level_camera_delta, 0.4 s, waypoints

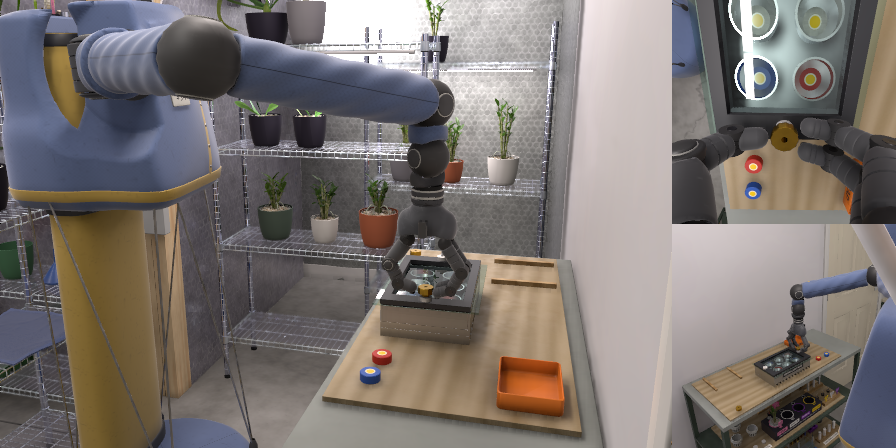R 166 444 1145, 0 100 -1, 95 0 -32, 33, tips 0 -29 159, 15 27 160, -15 27 160. Base. Camera 551, 0 26 97, 100 1 0

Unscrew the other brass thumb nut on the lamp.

R500500500500499500490t500503500i500498500m500498500 B500500500
